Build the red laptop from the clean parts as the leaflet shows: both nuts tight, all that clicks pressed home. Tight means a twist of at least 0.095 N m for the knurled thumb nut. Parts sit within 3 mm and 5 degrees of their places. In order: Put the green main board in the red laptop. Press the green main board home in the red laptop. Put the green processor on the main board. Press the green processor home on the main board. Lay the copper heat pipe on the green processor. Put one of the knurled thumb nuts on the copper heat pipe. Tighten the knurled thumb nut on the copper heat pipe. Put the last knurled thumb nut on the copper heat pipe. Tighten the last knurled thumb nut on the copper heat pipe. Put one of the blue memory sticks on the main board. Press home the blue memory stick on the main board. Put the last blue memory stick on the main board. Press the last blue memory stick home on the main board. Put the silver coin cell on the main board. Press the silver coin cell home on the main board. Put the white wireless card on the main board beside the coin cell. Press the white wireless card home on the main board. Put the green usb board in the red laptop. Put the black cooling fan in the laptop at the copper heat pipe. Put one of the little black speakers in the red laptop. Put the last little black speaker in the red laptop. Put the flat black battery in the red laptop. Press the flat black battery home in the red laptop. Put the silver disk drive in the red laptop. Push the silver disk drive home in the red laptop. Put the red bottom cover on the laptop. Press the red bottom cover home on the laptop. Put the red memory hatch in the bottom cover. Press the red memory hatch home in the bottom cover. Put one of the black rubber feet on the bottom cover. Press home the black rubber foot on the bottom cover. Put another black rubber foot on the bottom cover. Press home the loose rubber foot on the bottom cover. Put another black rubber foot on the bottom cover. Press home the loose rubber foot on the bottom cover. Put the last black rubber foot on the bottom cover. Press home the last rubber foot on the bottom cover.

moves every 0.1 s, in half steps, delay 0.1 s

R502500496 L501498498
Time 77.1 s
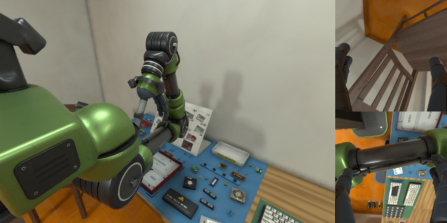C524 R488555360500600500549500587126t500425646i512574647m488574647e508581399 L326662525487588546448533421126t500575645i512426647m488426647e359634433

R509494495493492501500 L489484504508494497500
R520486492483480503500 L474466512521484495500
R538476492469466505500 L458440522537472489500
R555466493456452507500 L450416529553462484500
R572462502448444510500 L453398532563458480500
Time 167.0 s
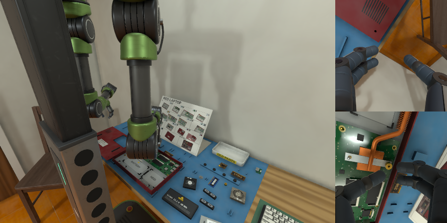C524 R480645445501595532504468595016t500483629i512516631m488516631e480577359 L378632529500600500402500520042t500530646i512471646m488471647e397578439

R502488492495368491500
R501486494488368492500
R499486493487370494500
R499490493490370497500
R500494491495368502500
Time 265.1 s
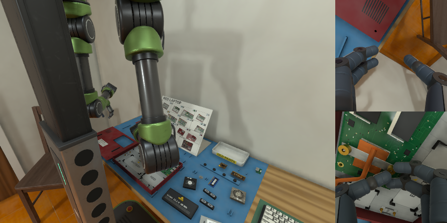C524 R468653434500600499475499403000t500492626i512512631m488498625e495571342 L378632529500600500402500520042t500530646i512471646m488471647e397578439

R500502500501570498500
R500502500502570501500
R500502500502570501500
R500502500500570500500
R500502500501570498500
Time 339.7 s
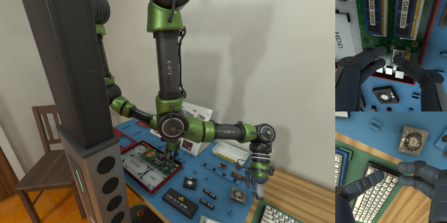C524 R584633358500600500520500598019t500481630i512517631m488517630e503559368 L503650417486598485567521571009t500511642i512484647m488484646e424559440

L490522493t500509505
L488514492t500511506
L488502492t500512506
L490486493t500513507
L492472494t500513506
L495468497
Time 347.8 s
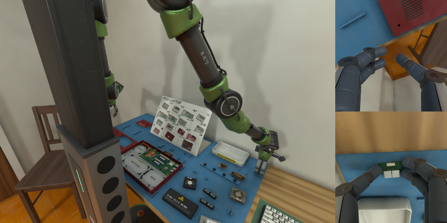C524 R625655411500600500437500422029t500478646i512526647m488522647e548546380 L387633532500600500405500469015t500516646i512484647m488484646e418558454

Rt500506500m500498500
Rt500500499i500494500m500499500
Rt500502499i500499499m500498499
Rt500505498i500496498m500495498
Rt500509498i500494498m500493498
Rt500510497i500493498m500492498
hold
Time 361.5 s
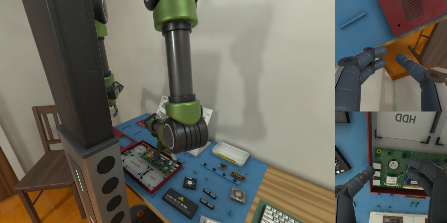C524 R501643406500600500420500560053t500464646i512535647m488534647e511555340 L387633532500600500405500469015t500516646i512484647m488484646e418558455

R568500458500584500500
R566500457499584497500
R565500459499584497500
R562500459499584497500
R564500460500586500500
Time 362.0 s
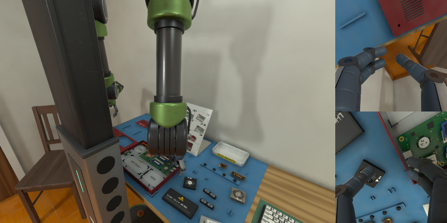C524 R514643398500600500468500595053t500464646i512535647m488535647e497553336 L387633532500600500405500469015t500516646i512484647m488484646e418558454

R564504460500584500500
R564514460500578500500
R560524460499568497500
R543530472499550497500
R524532483499530497500
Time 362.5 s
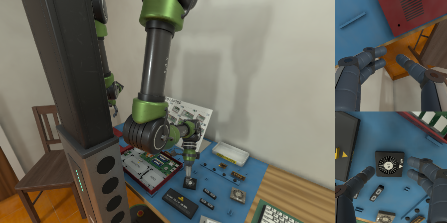C524 R527646390500600500520500598053t500464646i512535647m488535647e485554344 L387633532500600500405500469015t500516646i512484647m488484646e418558454

hold
R502514496
R501504498
hold
hold
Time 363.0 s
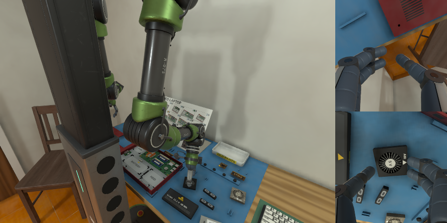C524 R528649390501600499526501597053t500464646i512535647m488535647e485555346 L387633532500600500405500469015t500516646i512484647m488484646e418558454

R500504500502500501500
R501510503
R501518503
R502520501
R500518500
R499514497
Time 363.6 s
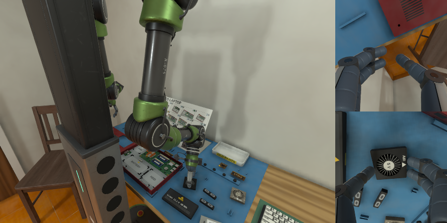C524 R528652390500600500526500597053t500464646i512535647m488535647e486555347 L387633532500600500405500469015t500516646i512484647m488484646e418558454

hold
R499504497
hold
Rt500504500i500496500m500496500
Rt500505500i500495500m500495500
Rt500505500i500495500m500495500
Rt500505500i500501500m500500499
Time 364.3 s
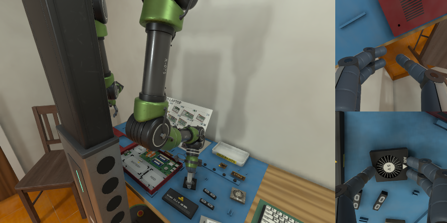C524 R528653390500600500526500597049t500466646i512532647m488532647e486555347 L387633532500600500405500469015t500516646i512484647m488484646e418558454

Rt500506500i500501500m500501500
hold
Rt500506500
Rt500506500
Rt500501500i500499500m500499500
R500504500502502501500t500505498i500496499m500496499
Rt500509497i500493499m500493499
Rt500512496i500491498m500491498
Rt500512497
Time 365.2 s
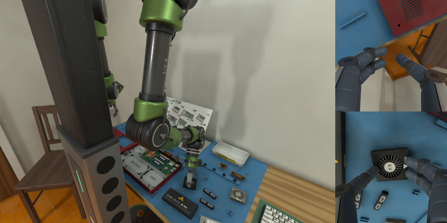C524 R528653390500600500527500596043t500471645i512531646m488531646e486555347 L387633532500600500405500469015t500516646i512484647m488484646e418558454

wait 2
R500494500
R500482500
R496460503503502499500
R487440509505504498500
R461438530511508496500
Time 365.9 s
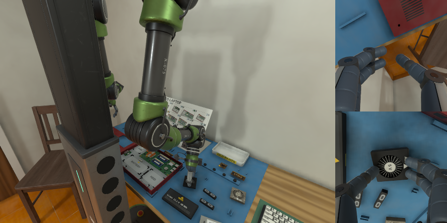C524 R528649391500600501527499596043t500471645i512531646m488531646e485555345 L387633532500600500405500469015t500516646i512484647m488484646e418558454

R434448552515510496500
R412468570514514498500
R402484581511516501500
R397494587505518503500
R396496589502518505500
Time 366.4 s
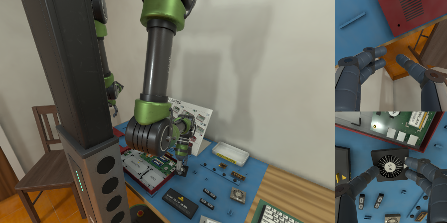C524 R511641405503600509536491593043t500471645i512531646m488531646e494554339 L387633532500600500405500469015t500516646i512484647m488484646e418558454

R395498591497520505500
R395498591495520506500
R396496594493520505500
R396496594493520505500
R396496594493522505500
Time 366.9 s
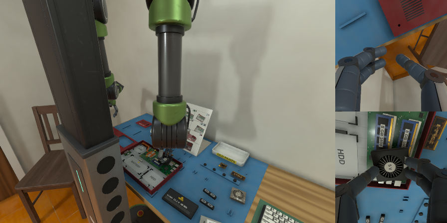C524 R492640422502600506548494588043t500471645i512531646m488531646e503558354 L387633532500600500405500469015t500516646i512484647m488484646e418558454

R396498594494522504500
R397498592494520504500
R396498594496520503500
R395498591496518503500
R398502588498518504500
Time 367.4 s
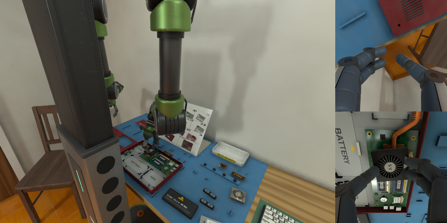C524 R469640443501600501561499579043t500471645i512531646m488531646e500559376 L387633532500600500405500469015t500516646i512484647m488484646e418558454

R411514576499514502500
R430526561499512502500
R455532538
R479530516
R492520503
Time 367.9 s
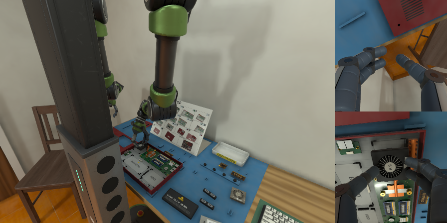C524 R456645454500600499567500575043t500471645i512531646m488531646e493555393 L387633533500600500405500469015t500516646i512484647m488484646e418558454

hold
hold
hold
hold
R499500497
R498504495
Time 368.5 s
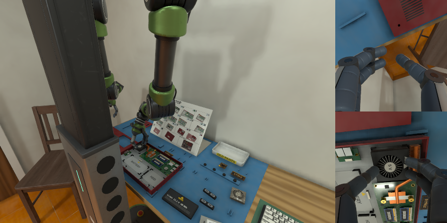C524 R455647455500600500567500574043t500471645i512531646m488531646e493555394 L387633532500600500405500469015t500516646i512484647m488484646e418558454

R498506495
R500508496
R501510498503500499500
R501510498
hold
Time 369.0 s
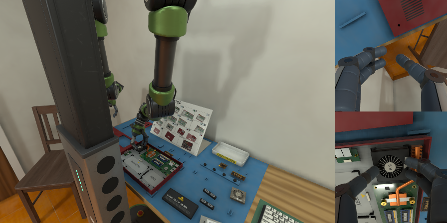C524 R455649454500600500567500574043t500471645i512531646m488531646e493555394 L387633532500600500405500469015t500516646i512484647m488484646e418558454

R499504497500500500500
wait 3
R501500498
Rt500508498i500495499m500494499
Rt500500499i500499500m500499500
Rt500495500i500502500m500502500
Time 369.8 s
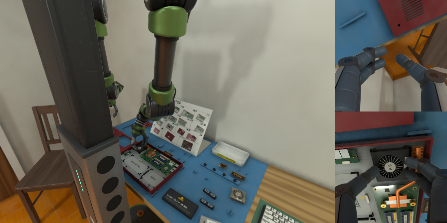C524 R455649454500600500567500574043t500471645i512531646m488531646e493555394 L387633532500600500405500469015t500516646i512484647m488484646e418558454

Rt500494500
hold
R499498497
R499494497
R499488497
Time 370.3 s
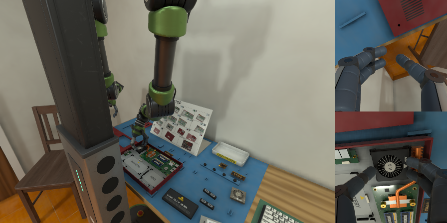C524 R455649454500600500567500574050t500466645i512533646m488533646e493555394 L387633532500600500405500469015t500516646i512484647m488484646e418558454

R501478498
R502470496
R502476496
R500486496
hold
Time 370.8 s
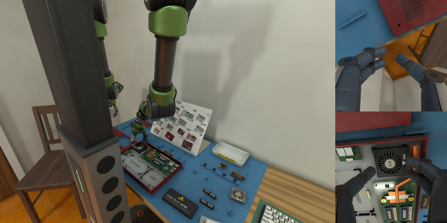C524 R455645454500600500567500575050t500465645i512533646m488533646e493555392 L387633532500600500405500469015t500516646i512484647m488484646e418558454

hold
hold
R512488490500502500500t500504500i500496500m500496500
R525478477499506502500t500511500i500488500m500488500
R552478454496516503500t500511500
R577484435495530506500t500511500i500488500m500488500
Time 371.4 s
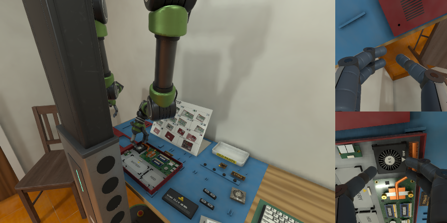C524 R457643453500600500568500573037t500472645i512527646m488527646e496557387 L387633533500600500405500469015t500516646i512484647m488484646e418558454

R597492421492542507500t500511500i500490500m500489500
R605494414490552511500t500507499i500495499m500495499
R608496413489558513500t500501500i500498500m500498500
R610498414488564514500t500503499i500497499m500497499
R611498414489568517500t500514494i500488496m500488496
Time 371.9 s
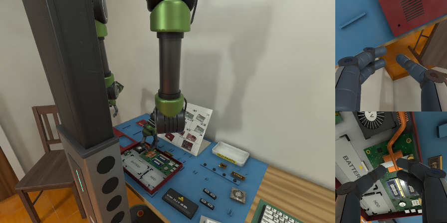C524 R477641437491600495588510547017t500483645i512516646m488516646e502559365 L388633532500600500405500469015t500516646i512484647m488484646e418558454

R610498414488572519500t500502500i500499500m500499500
R607500414490576520500t500510496i500492497m500492497
R602502419490578520500t500494504i500504503m500504503
R597502421490580520500t500503499i500497499m500497499
R593504425490580520500t500493503i500505502m500505502
